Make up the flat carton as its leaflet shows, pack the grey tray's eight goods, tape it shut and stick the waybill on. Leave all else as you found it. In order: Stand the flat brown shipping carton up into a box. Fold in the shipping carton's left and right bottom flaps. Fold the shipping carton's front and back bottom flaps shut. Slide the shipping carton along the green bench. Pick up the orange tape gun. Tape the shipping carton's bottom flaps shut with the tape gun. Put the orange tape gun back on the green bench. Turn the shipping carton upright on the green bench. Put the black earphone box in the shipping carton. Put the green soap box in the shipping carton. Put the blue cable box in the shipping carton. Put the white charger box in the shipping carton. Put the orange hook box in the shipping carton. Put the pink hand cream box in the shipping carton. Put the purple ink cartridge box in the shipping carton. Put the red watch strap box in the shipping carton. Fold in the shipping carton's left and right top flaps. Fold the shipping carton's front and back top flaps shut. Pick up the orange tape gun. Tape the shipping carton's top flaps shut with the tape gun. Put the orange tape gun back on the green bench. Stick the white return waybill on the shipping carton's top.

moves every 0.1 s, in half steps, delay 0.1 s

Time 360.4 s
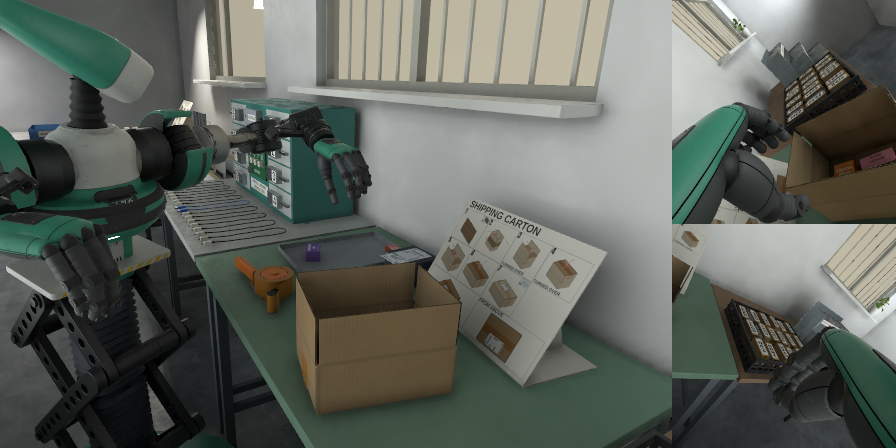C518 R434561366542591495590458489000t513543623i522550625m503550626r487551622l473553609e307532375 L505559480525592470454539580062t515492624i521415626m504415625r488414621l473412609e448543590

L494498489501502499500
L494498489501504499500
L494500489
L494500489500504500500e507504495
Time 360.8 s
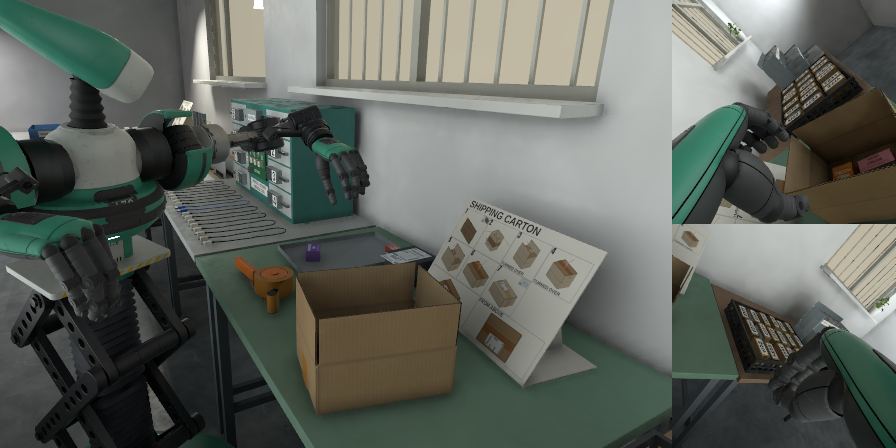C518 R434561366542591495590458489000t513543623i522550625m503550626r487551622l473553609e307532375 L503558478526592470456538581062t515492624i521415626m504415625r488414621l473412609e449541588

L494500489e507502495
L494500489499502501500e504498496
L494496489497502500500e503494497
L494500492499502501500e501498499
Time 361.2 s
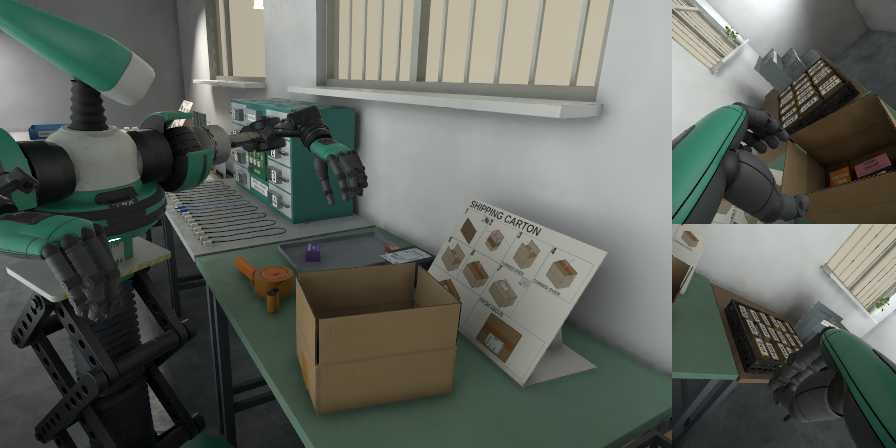C518 R434561366542591495590458489000t513543623i522550625m503550626r487551622l473553609e307532375 L502558475525592469458539582062t515492624i521415626m504415625r488414621l473412609e450541587

L497500494499502501500e501500499
L498500496496502502500e500502500
Le499502501
L500500500497500503500e496502502
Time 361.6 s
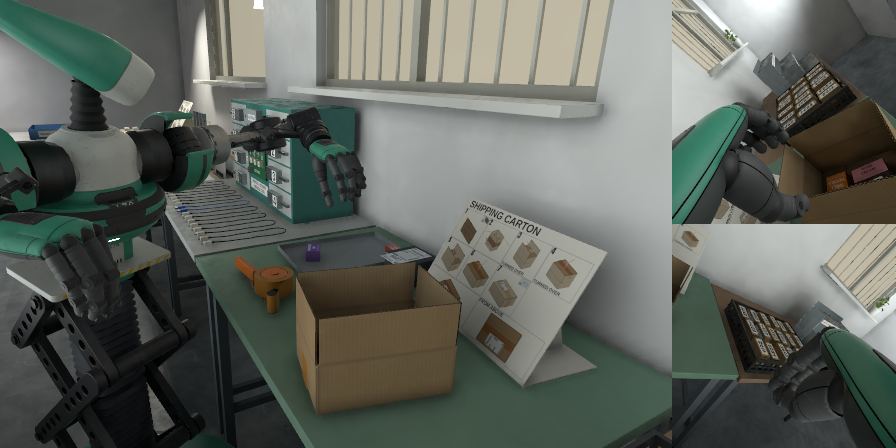C518 R434561366542591495590458489000t513543623i522550625m503550626r487551622l473553609e307532375 L501558474524591467458540582062t515492624i521415626m504415625r488414621l473412609e451541587

L500500503497498503500e497502503
L502500504496498502500e496504504
L503500506496498502500e493504505
L503502508497498503500e505558494
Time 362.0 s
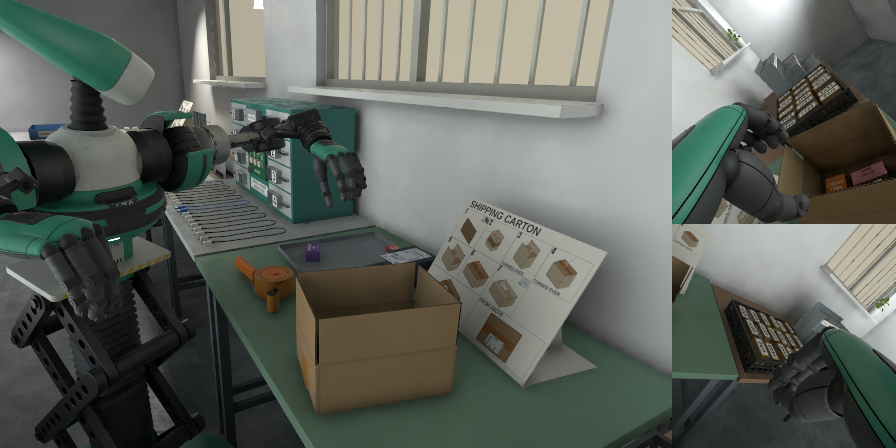C518 R434561366542591495590458489000t513543623i522550625m503550626r487551622l473553609e307532375 L502558475523591465457541580062t515492624i521415626m504415625r488414621l473412609e450542588

L505502510499496501500e493504505
L506502514497496503500e504564496
L506502514497496503500e493506507
L508502515e501566496
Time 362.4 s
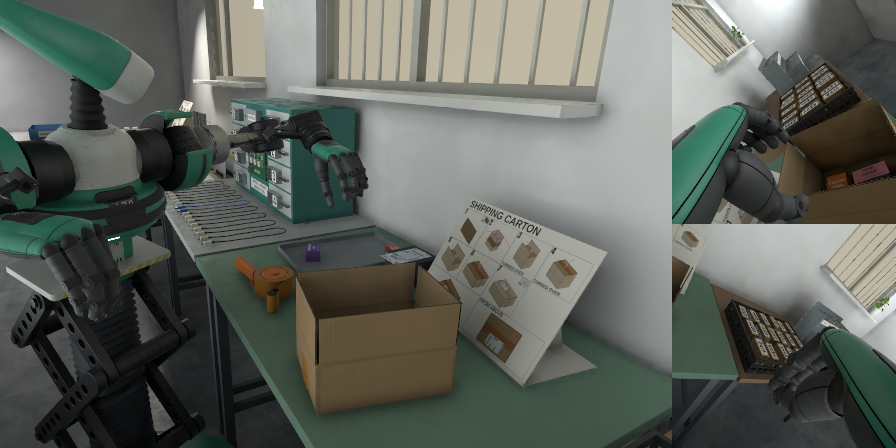C518 R434561366542591495590458489000t513543623i522550625m503550626r487551622l473553609e307532375 L502559476522591465455542579062t515492624i521415626m504415625r488414621l473412609e449542588

L508500515499496501500e503564494
L506500514e503564494
L506500508497498500500e504558493
L506498505499498501500e504540493
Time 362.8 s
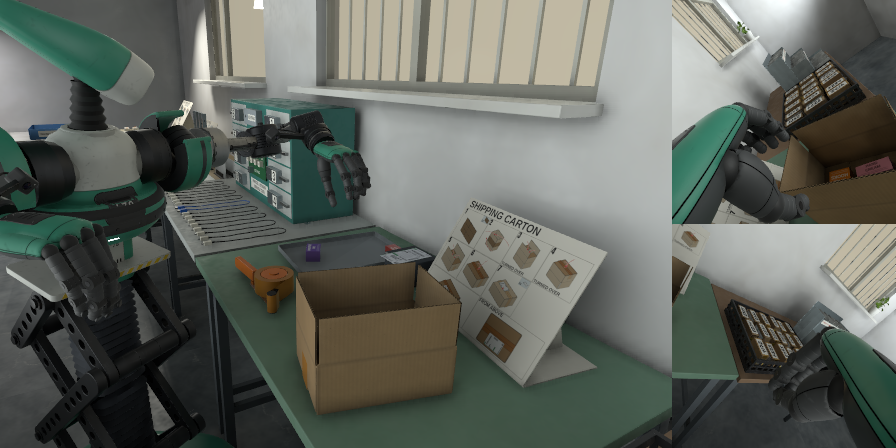C518 R434561366542591495590458489000t513543623i522550625m503550626r487551622l473553609e307532375 L504560480522591464452542577062t515492624i521415626m504415625r488414621l473412609e447546590

L505494507e500516497
L503500508501496501500e497508500
L502500507e497506500
L502500504e497504503
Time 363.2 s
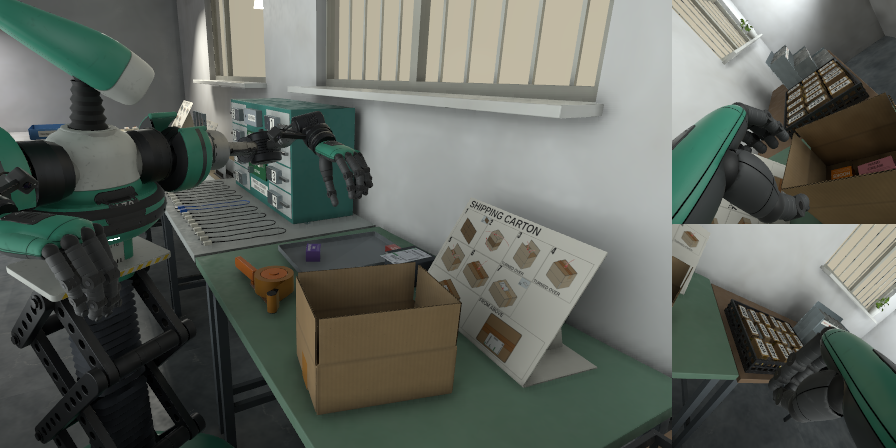C518 R434561366542591495590458489000t513543623i522550625m503550626r487551622l473553609e307532375 L505559481523591464450543576062t515492624i521415626m504415625r488414621l473412609e447551589

hold
L501500501
hold
hold
hold
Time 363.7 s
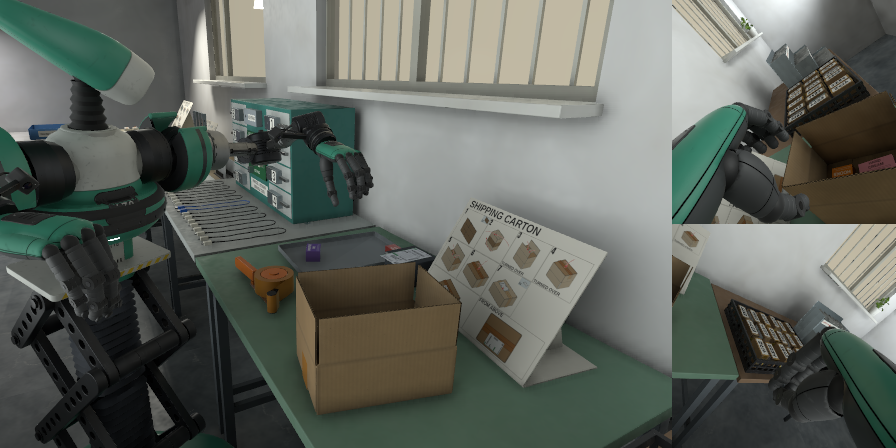C518 R434561366542591495590458489000t513543623i522550625m503550626r487551622l473553609e307532375 L505559481523591464450542576062t515492624i521415626m504415625r488414621l473412609e447552589

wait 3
L500498503501498499500
L503496506506498497500
L503496508507500495500e499478504
L503494508511500494500
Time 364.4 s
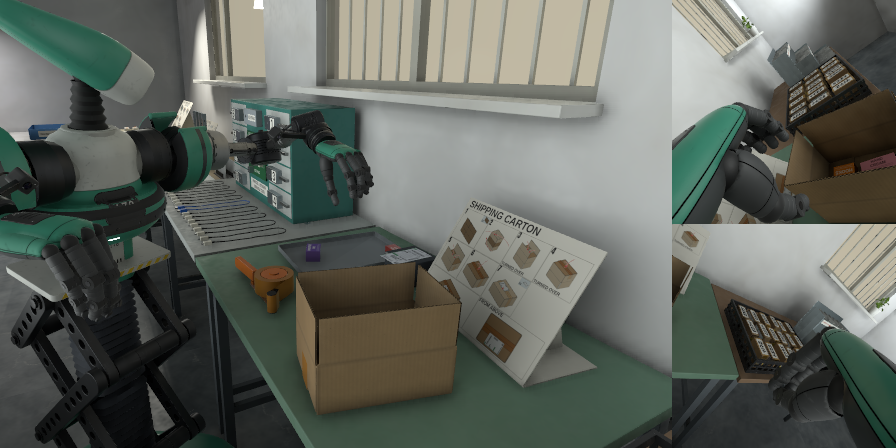C518 R434561366542591495590458489000t513543623i522550625m503550626r487551622l473553609e307532375 L506559482524591466450542576062t515492624i521415626m504415625r488414621l473412609e447551589

L503496506512500492500
L504488504514500491500
L501490501515502489500
L500490497515502489500
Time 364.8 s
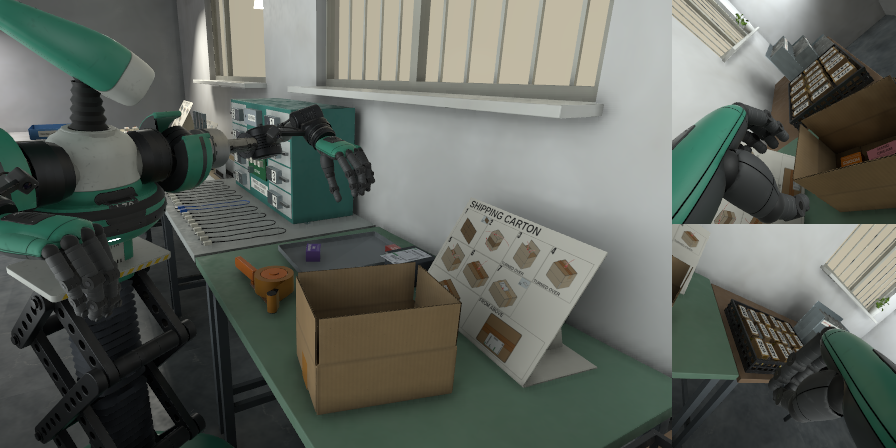C518 R434561366542591495590458489000t513543623i522550625m503550626r487551622l473553609e307532375 L507558484529592474452537579062t515492624i521415626m504415625r488414621l473412609e448546589

L495488490515504489500
L494488483517506491500
L489488476515508489500e518462484
Re499502499 L486490471514510491500e526488478
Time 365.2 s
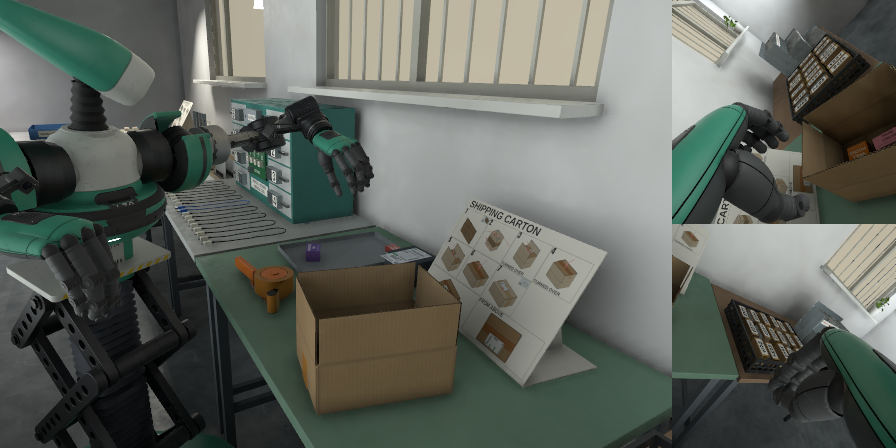C518 R434561366542591495590458489000t513543623i522550625m503550626r487551622l473553609e307532375 L506556482535592484457531585062t515492624i521415626m504415625r488414621l473412609e450540587

Re499502499 L484492467511512491500e530500473
Ri500498500 L483492463510512492500e534500472
Re501500499 L477492457510514492500e534504469
Rt500501499 L478496461505512494500e530508473
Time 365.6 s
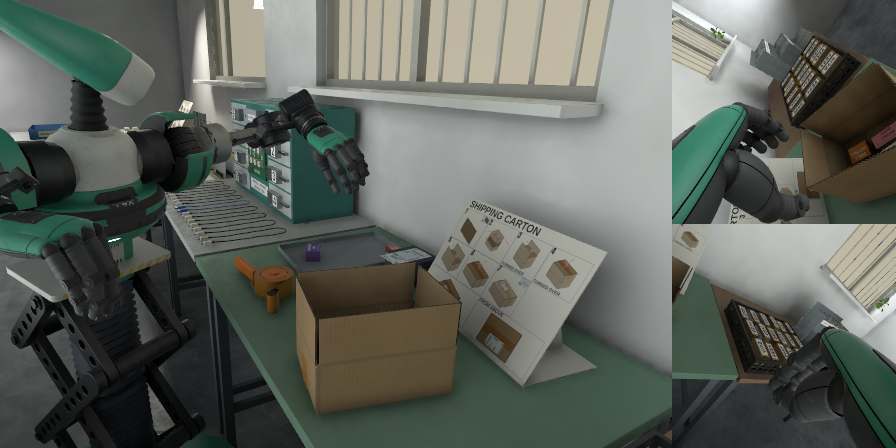C518 R434561366542591495590458489000t513543623i523550626m503550626r487551622l473553609e307533375 L504553477540591489465526590062t515492624i521415626m504415625r488414621l473412609e455537583

Re500500500 L481494467501510496500e522510476
L482494473501510499500e519512479
Re499492501 L485496478500508500500e516512482
Ri499498499 L489496482497506500500e512514484
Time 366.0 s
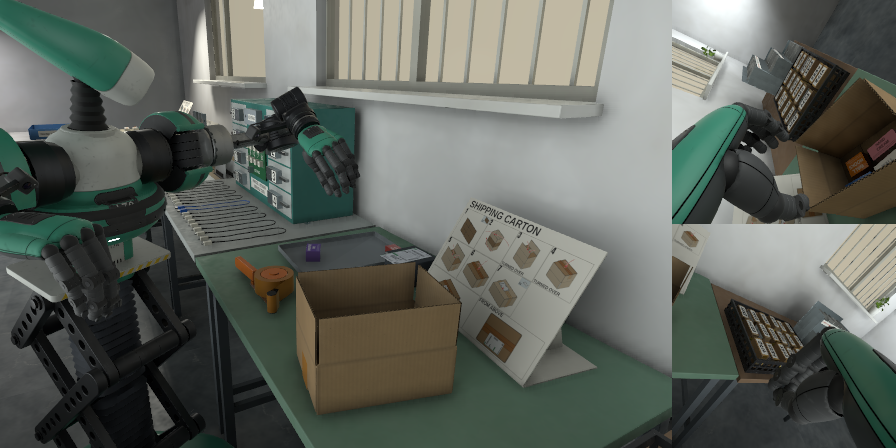C518 R434561366542591495590458489000t513542623i523550625m503550625r487551622l473553609e307533375 L499553469542590489474524593062t515492624i521415626m504415625r488414621l473412609e461539577

L491496486497504500500e508514491
Rt501502500 L492498490e507508493
L495498493500502500500e505508494
Le503504497
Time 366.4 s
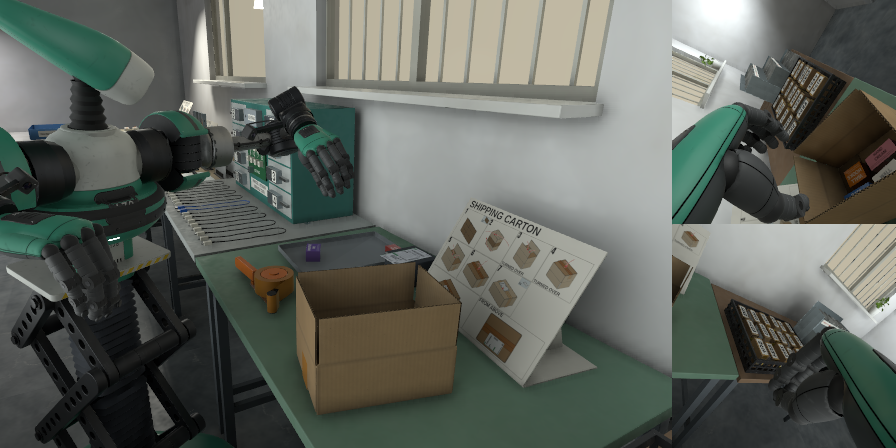C518 R434561366542591495590458489000t513542623i522550625m503550625r487551622l473553609e307532375 L497552466542590486477525594062t515492624i521415626m504415625r488414621l473412609e463541574

hold
hold
hold
hold
L500500500499500501500
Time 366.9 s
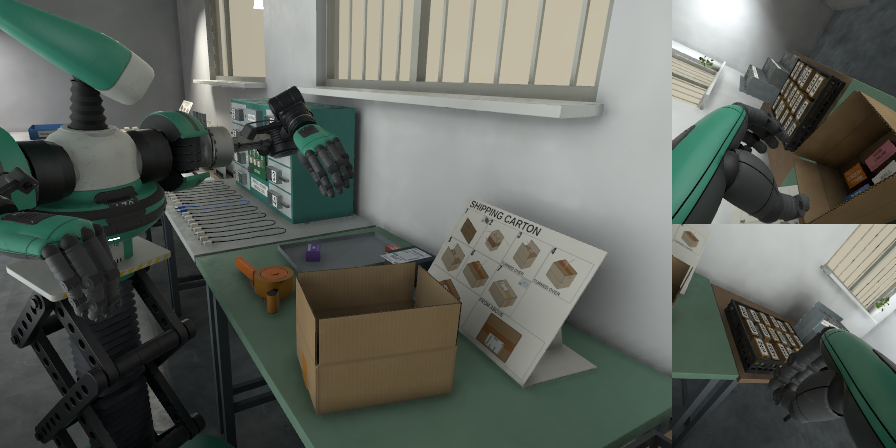C518 R434561366542591495590458489000t513543623i522550625m503550625r487551622l473553609e307532375 L497552465542590486477525594062t515492624i521415626m504415625r488414621l473412609e463542574

L500502500497500503500
L499504501496500504500e499514501
L499504501493500505500e497518503
L501504501492498506500e496516504
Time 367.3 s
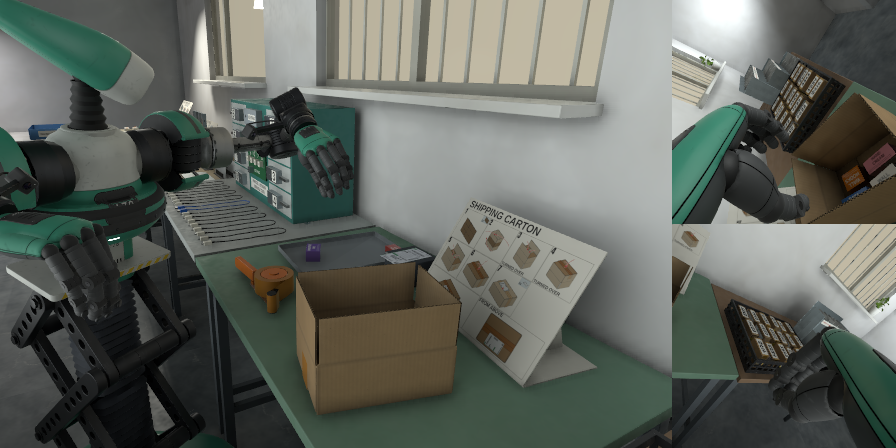C518 R434561366542591495590458489000t513543623i522550625m503550625r487551622l473553609e307532375 L497553465539591484477527593062t515492624i521415626m504415625r488414621l473412609e463543574

L503504503493498507500
L503506506493498507500e493514507
L502506507490498508500e492524509
L503506508489498509500e492524506
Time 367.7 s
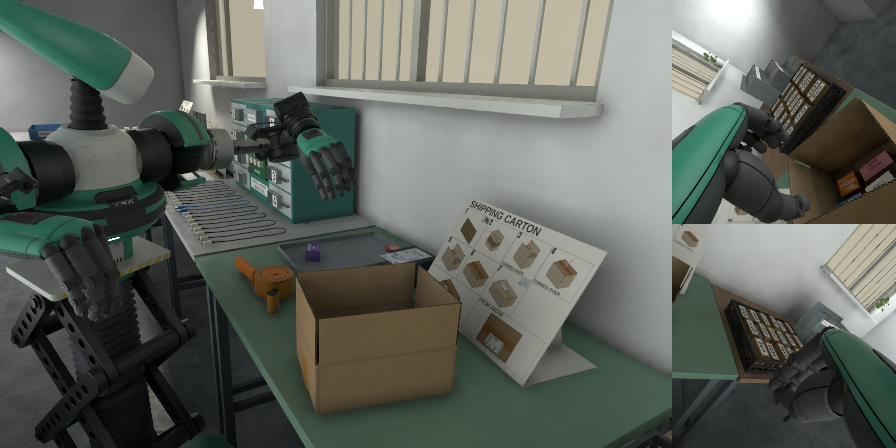C518 R434561366542591495590458489000t513543623i522550625m503550625r487551622l473553609e307532375 L497554466535591479474531591062t515492624i521415626m504415625r488414621l473412609e462546576

L506506511491496510500e489522512
L509508514491494510500e488516510
L509508514490494508500e486518512
L509508517490494508500e484518515
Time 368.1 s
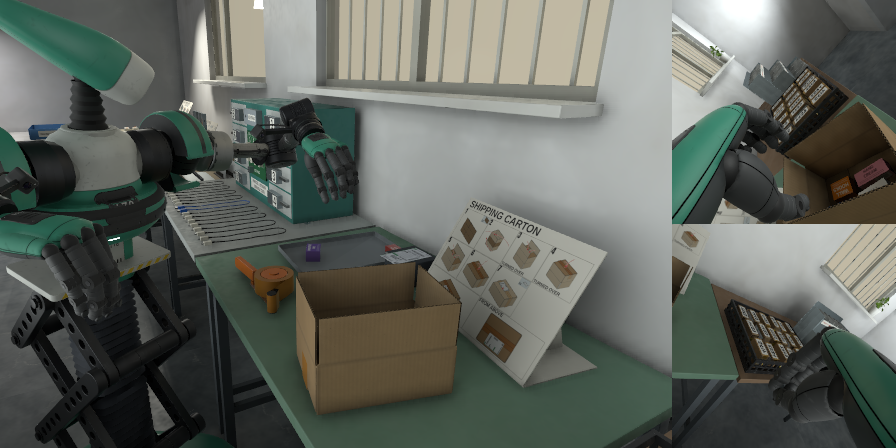C518 R434561366542591495590458489000t513543623i522550625m503550625r487551622l473553609e307532375 L498555468529592473468536588062t515492624i521415626m504415625r488414621l473412609e460551578

L509508519492494509500e484518515
L511506521492492509500e482512516
L512506522493492507500e482510516
L512506522495492506500e482508516
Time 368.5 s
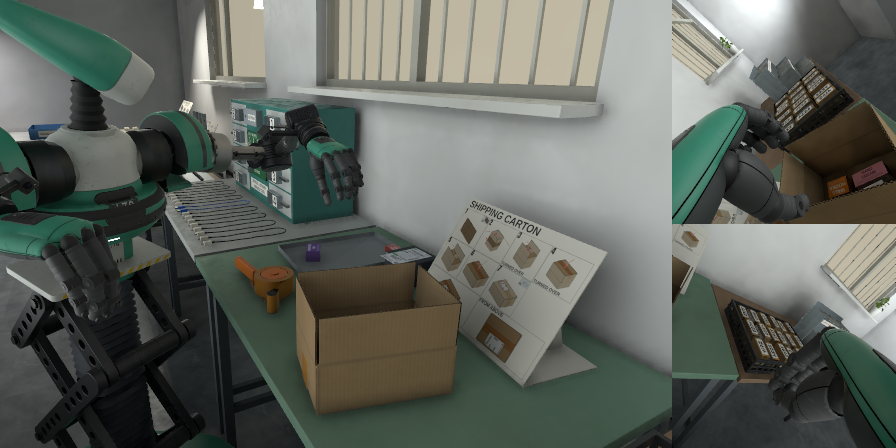C518 R434561366542591495590458489000t513543623i522550625m503550625r487551622l473553609e307532375 L501557472525591468462539584062t515492624i521415626m504415625r488414621l473412609e456554581

Rt501502499 L511508521495492506500e482506516
L511506521495494506500e481504518
L509506519496494504500e482502516
L508504518497494503500e485498513
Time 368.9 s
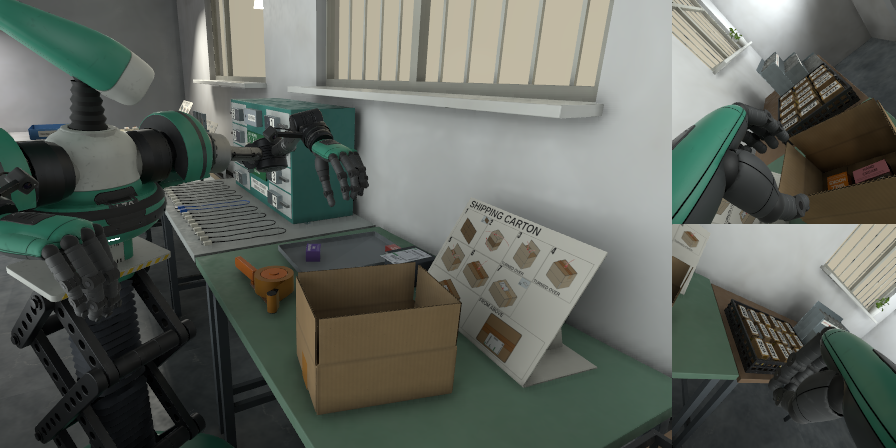C518 R434561366542591495590458489000t513543623i522550625m503550625r487551622l473553609e307532375 L503558476523591465456541580062t515492624i521415626m504415625r488414621l473412609e452555585

L506504517497494503500e486498512
L508502515497494503500e488496510
L506502514499496501500e489494509
L505500510499496501500e491494510
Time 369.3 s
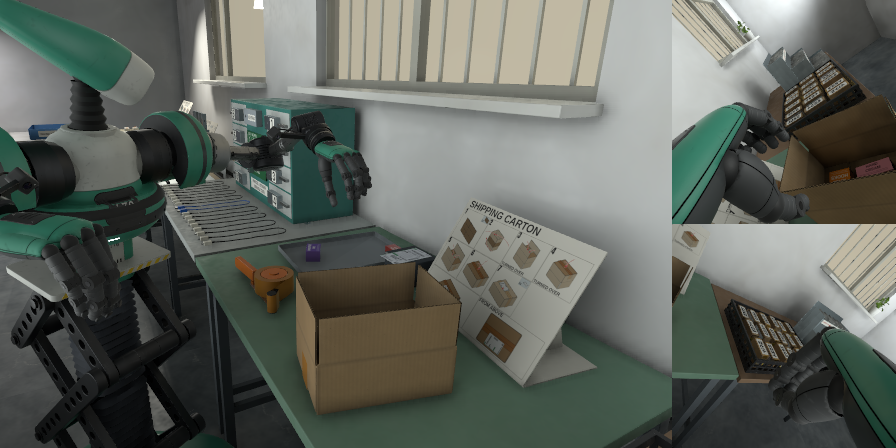C518 R434561366542591495590458489000t513543623i522550625m503550625r487551622l473553609e307532375 L504559480522591464452542577062t515492624i521415626m504415625r488414621l473412609e449555587

L503502508e493496507
L502500507e496496502
L502500504500498500500e497496500
Le497496503
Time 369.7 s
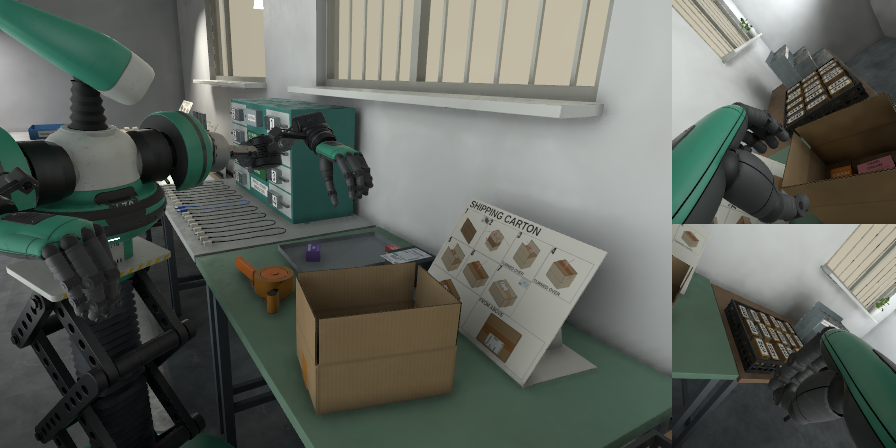C518 R434561366542591495590458489000t513543623i522550625m503550625r487551622l473553609e307532375 L505559481522591464451542576062t515492624i521415626m504415625r488414621l473412609e447555589

hold
L500500500
hold
hold
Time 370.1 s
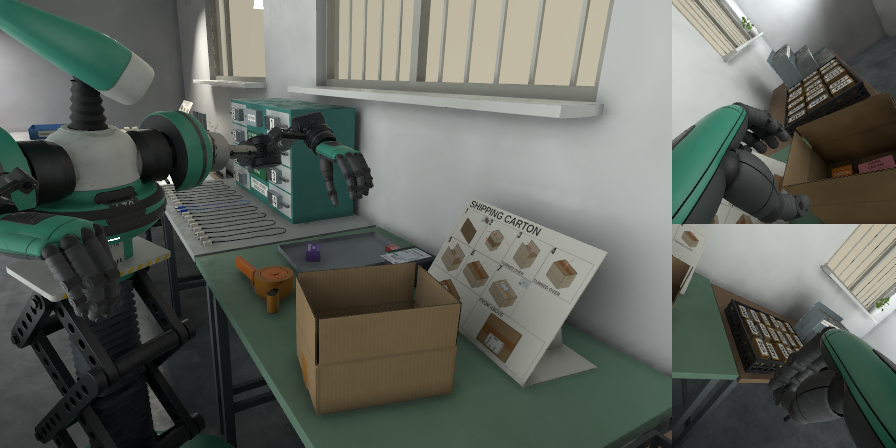C518 R434561366542591495590458489000t513543623i522550625m503550625r487551622l473553609e307532375 L505560481523591464450542576062t515492624i521415626m504415625r488414621l473412609e447554589

hold
Le503512494
Le504528493
Le508546483
Le510558477
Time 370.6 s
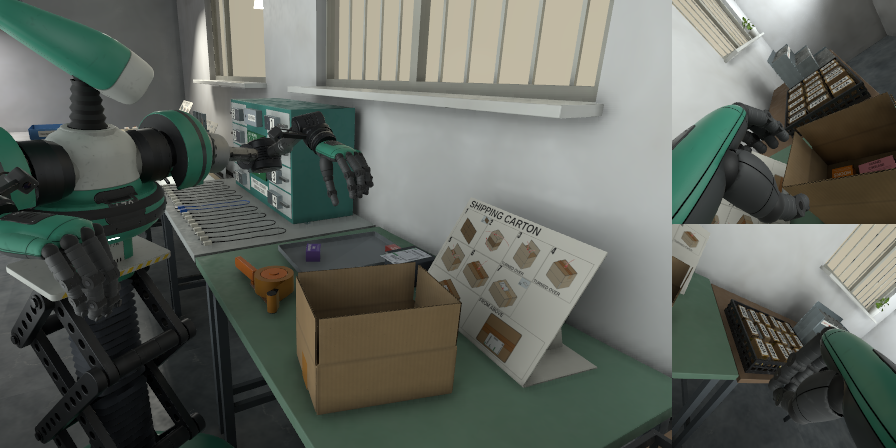C518 R434561366542591495590458489000t513543623i522550625m503550625r487551622l473553609e307532375 L505560482523591464450542576062t515492624i521415626m504415625r488414621l473412609e448557588

Le510560471
Le511568461
Le511570453
Le509570446
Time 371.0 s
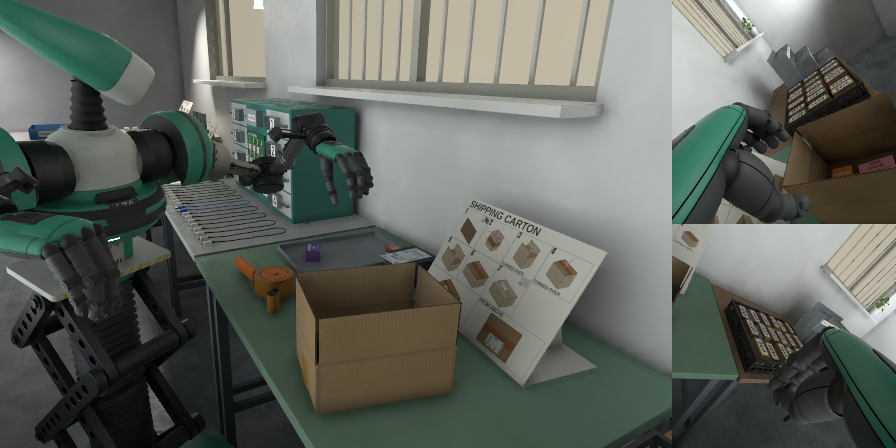C518 R434561366542591495590458489000t513543623i522550625m503550625r487551622l473553609e307532375 L505559482523591464450542575062t515492624i521415626m504415625r488414621l473412609e450570582

Le509566440
Le507556442
hold
L500498500
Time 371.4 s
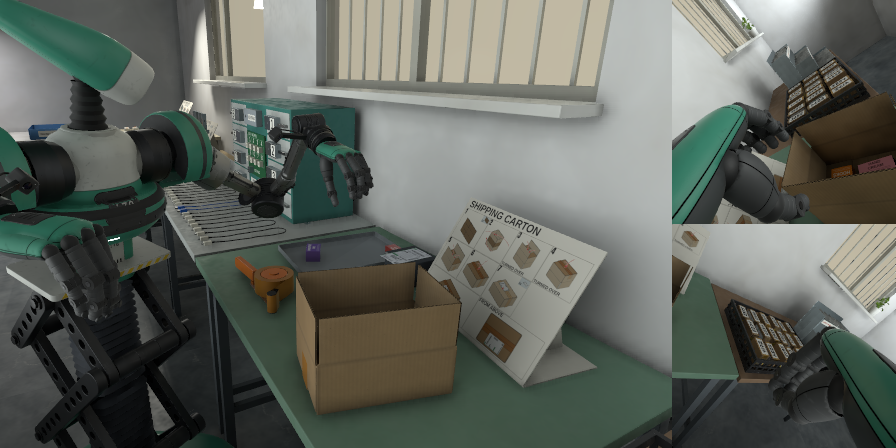C518 R434561366542591495590458489000t513543623i522550625m503550625r487551622l473553609e307532375 L505560481522591464450542575062t515492624i521415626m504415625r488414621l473412609e451584569

hold
hold
hold
L499516540500498506500e473522508
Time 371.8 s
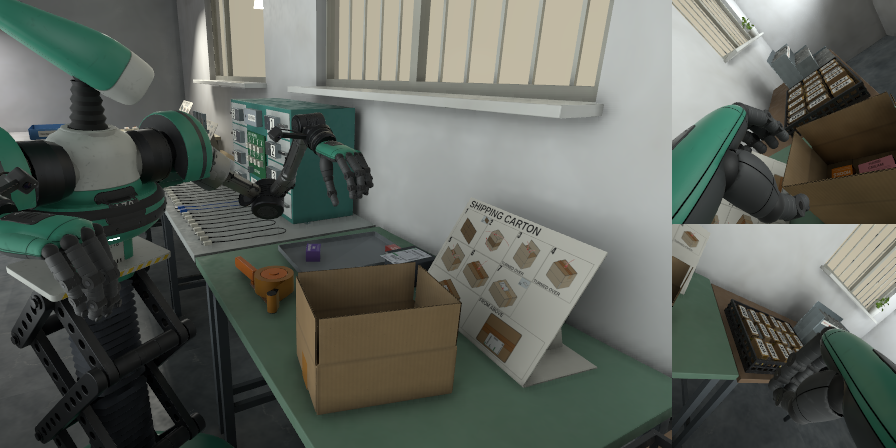C518 R434561366542591495590458489000t513543623i522550625m503550625r487551622l473553609e307532375 L505559482523591464450542576062t515492624i521415626m504415625r488414621l473412609e452585568

L497532581500494508500e447538517
L495540598502490510500
L493538597503488511500
L492538595505488513500
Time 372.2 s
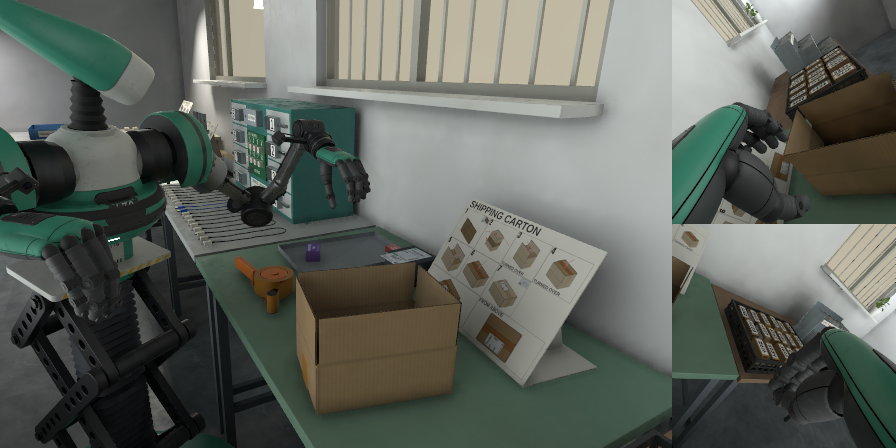C518 R434561366542591495590458489000t513543623i522550625m503550625r487551622l473553609e307532375 L504566498519592466443539573062t515492624i521415626m504415625r488414621l473412609e443592571

L492540595505486513500
L490540594506484514500
L487538594508482512500
L486538595508480512500
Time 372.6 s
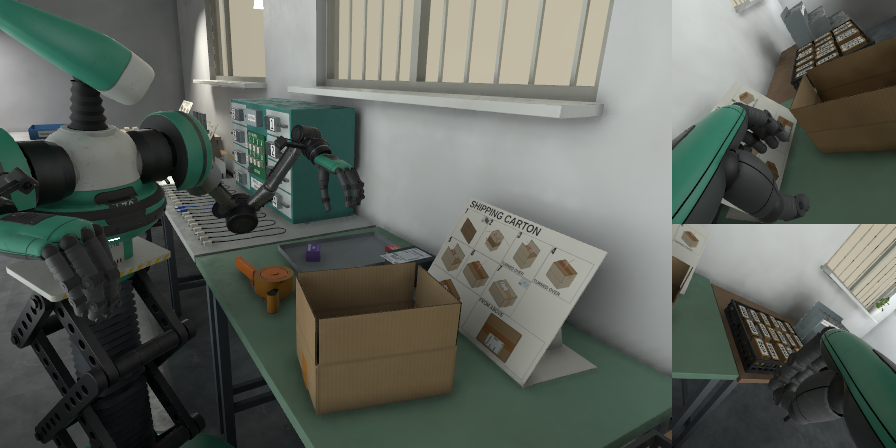C518 R434561366542591495590458489000t513543623i522550625m503550625r487551622l473553609e307532375 L502574518514594470432531567062t515492624i521415626m504415625r488414621l473412609e430598573

L484540594510480512500
L483540593510478512500
L482540591510476512500
L479540592510474512500
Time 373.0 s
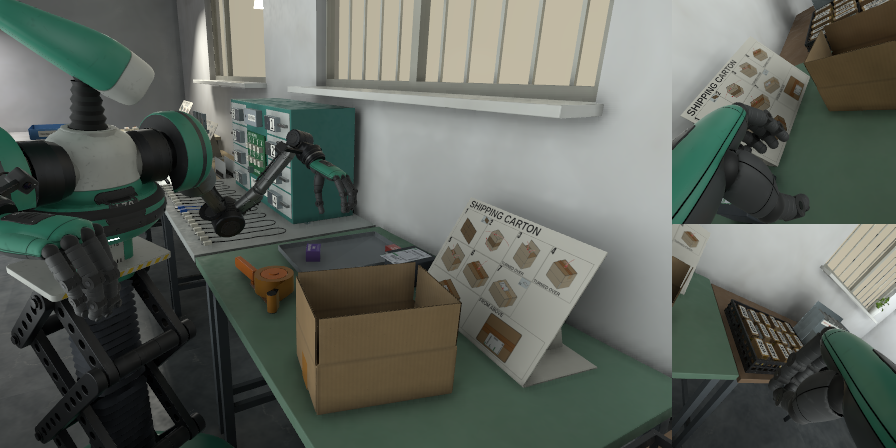C518 R434561366542591495590458489000t513543623i522550625m503550625r487551622l473553609e307532375 L499583538510597477420522556062t515492624i521415626m504415625r488414621l473412609e419601574

L477540593510472512500
L476542592512472511500
L474542590512472511500
L473540589512472511500
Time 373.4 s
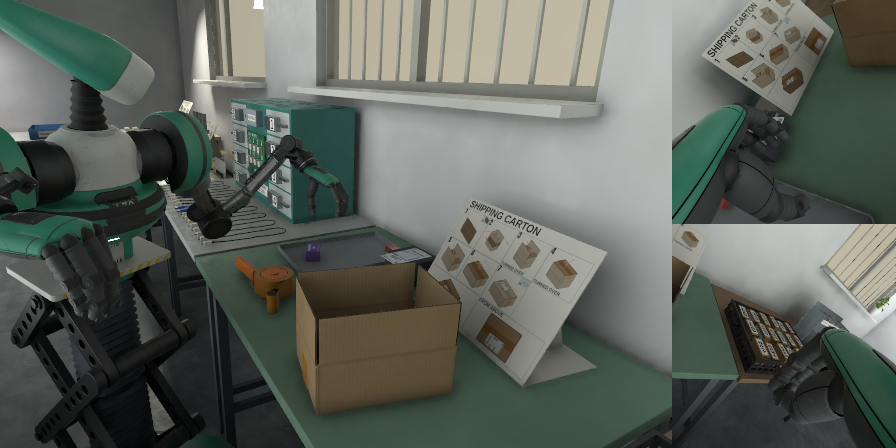C518 R434561366542591495590458489000t513543623i522550625m503550625r487551622l473553609e307532375 L494592558506599486409511540062t515492624i521415626m504415625r488414621l473412609e409602574

L473540589512470511500
L473540589512470511500
L471540588510470509500
L471540588512470508500
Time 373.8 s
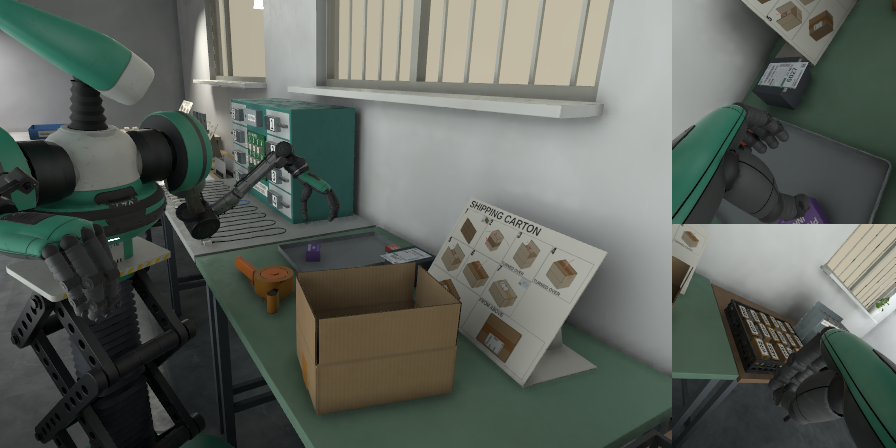C518 R434561366542591495590458489000t513543623i522550625m503550625r487551622l473553609e307532375 L488601578501600494402502519062t515492624i521415626m504415625r488414621l473412609e399603574

L473538581512472508500
L481524550506482505500
hold
hold
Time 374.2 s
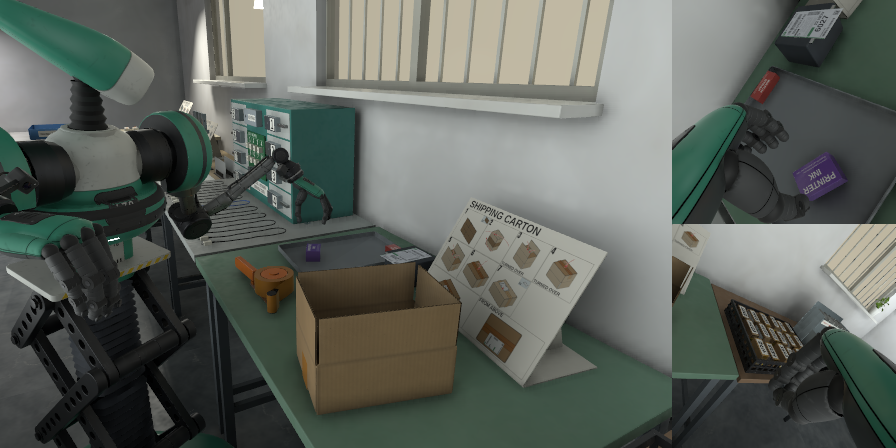C518 R434561366542591495590458489000t513543623i522550625m503550625r487551622l473553609e307532375 L483607592497600499400497503062t515492624i521415626m504415625r488414621l473412609e393602573

hold
hold
L507546495501496501500
L512590492500494500500
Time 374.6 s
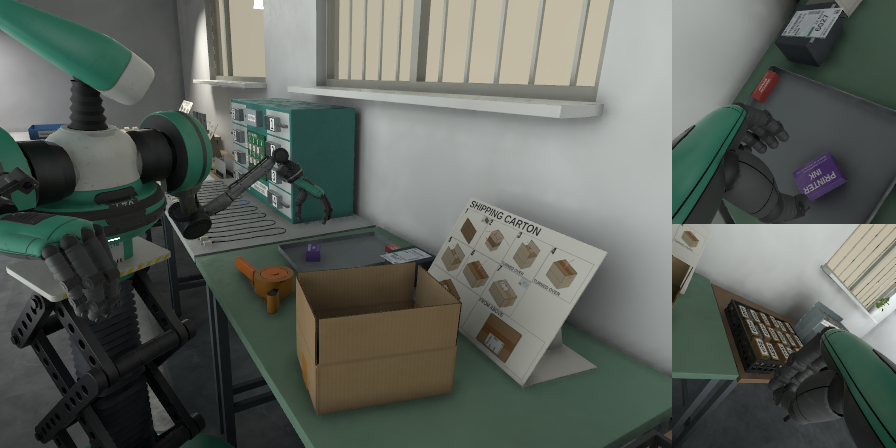C518 R434561366542591495590458489000t513543623i522550625m503550625r487551622l473553609e307532375 L483608592497600500400497503062t515492624i521415626m504415625r488414621l473412609e393602573

L510598492500494500500
L505582494501496499500
L501568496
L501556499
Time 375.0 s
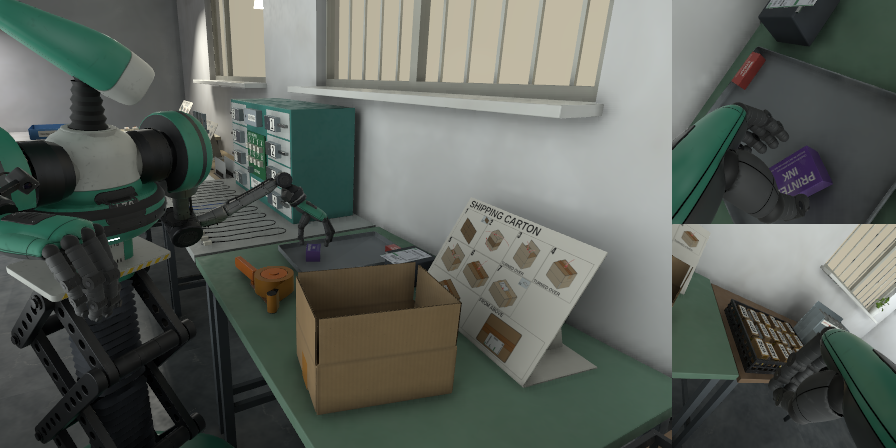C518 R434561366542591495590458489000t513543623i522550625m503550625r487551622l473553609e307532375 L485628590496600500400496499062t515492624i521415626m504415625r488414621l473412609e389606566

L500532500
L500510500
hold
hold
Lt500498500i500502500m500503500r500503500l500503500
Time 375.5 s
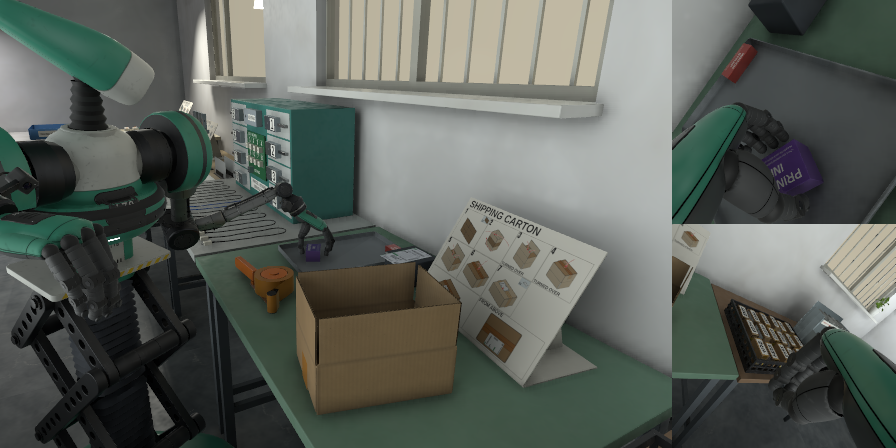C518 R434561366542591495590458489000t513543623i522550625m503550625r487551622l473553609e307532375 L485634590497600500400497499062t515492624i521415626m504415625r488414621l473412609e387607563

Lt500492500i500508500m500508500r500509500l500509500
Lt500488500i500512500m500512500r500512500l500512500
Lt500498500i500503500m500503500r500505500l500505500
Lt500495500i500502500m500501500r500505500l500504500
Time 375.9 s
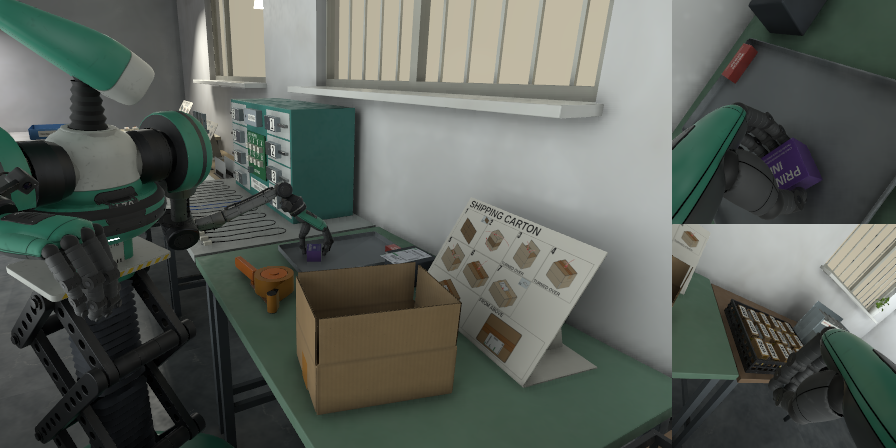C518 R434561366542591495590458489000t513543623i522550625m503550625r487551622l473553609e307532375 L485634590497600500400497499045t515483625i521424626m504424625r488424621l473423609e387607563

Lt501489498i500505499m500502499r500504500l500503500
Lt501482497i500509499m500506499r500503500l500502500
Ll500502500
Lt500484497i500510498m500506499r500503500l500503500
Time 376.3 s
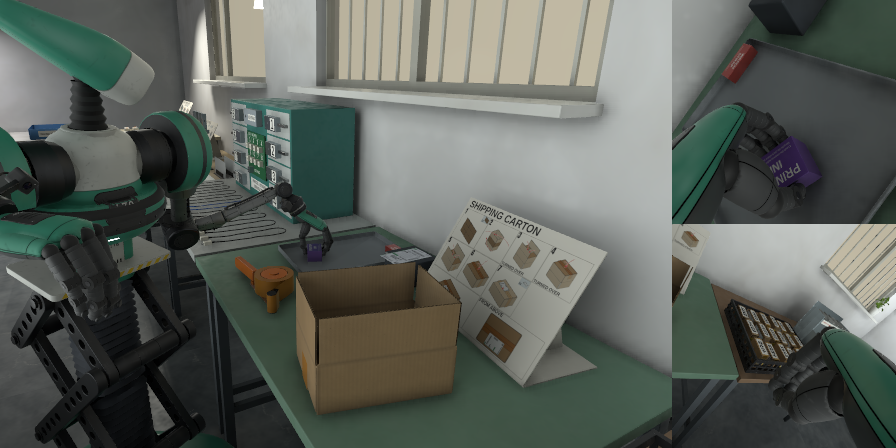C518 R434561366542591495590458489000t513543623i522550625m503550625r487551622l473553609e307532375 L485634590497600500400497499041t516481624i521424625m504424625r487425622l473425609e387607563

hold
Lt500483497
Lr500503499
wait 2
L500494500
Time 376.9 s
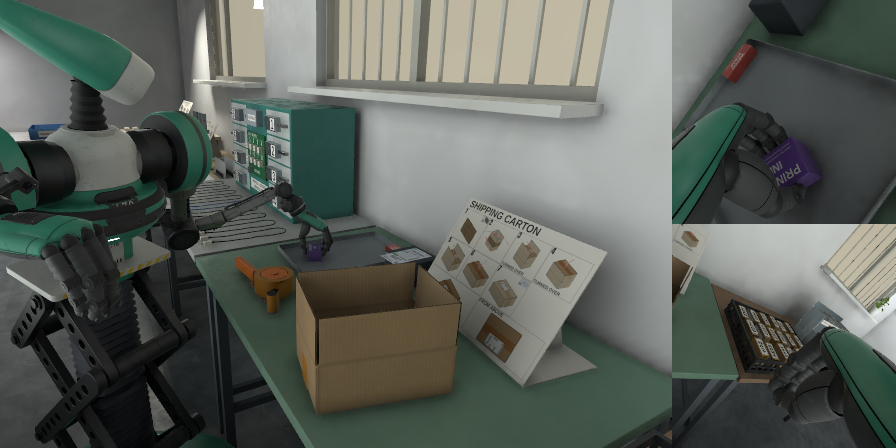C518 R434561366542591495590458489000t513543623i522550625m503550625r487551622l473553609e307532375 L485634590497600500400497499041t516481624i521425625m504425625r487426621l473427609e387607563

L500460500
L501426499
L508414485500506500500
L517420464501512501500
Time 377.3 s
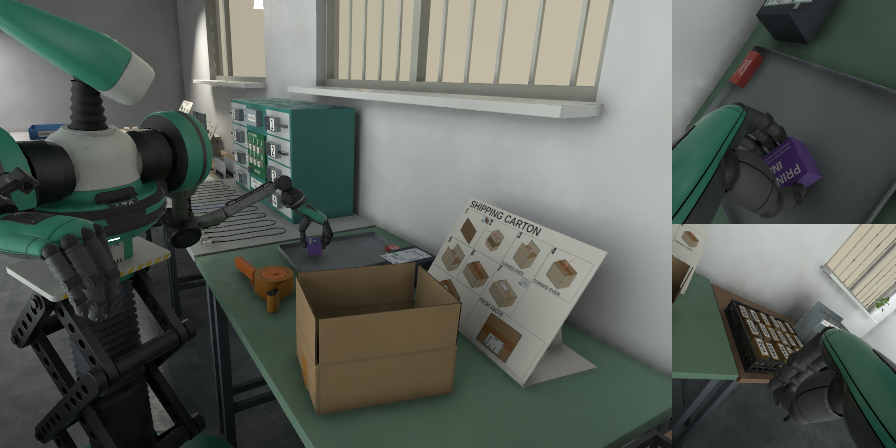C518 R434561366542591495590458489000t513543623i522550625m503550625r487551622l473553609e307532375 L485625590497600500400497499041t516481624i521425625m504425625r487426621l473428609e389606566

L528442436501520501500
L540462415500528503500e547498516
L542470406500532503500
L542470403501532501500
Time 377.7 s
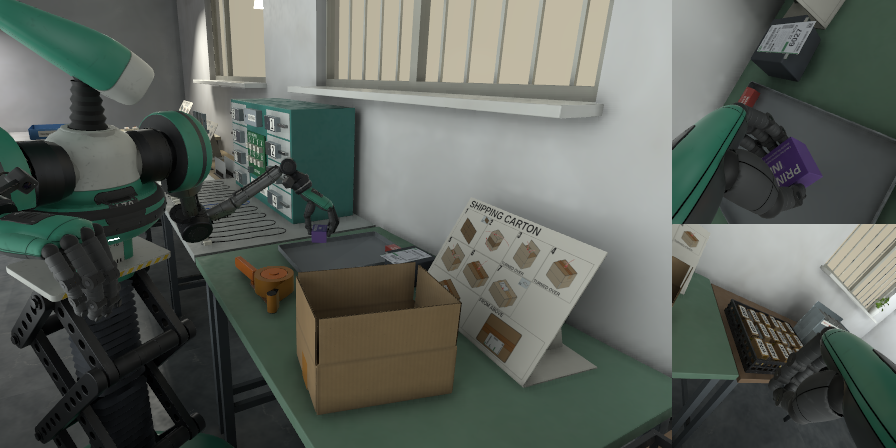C518 R434561366542591495590458489000t513543623i522550625m503550625r487551622l473553609e307532375 L491613578496600502401496513041t516481624i521425625m504425625r487426621l473428609e397604571

L538468402501530501500
L535466402500530500500
L534466404500530500500
L534466404499528501500t499483496r501502500l500501500
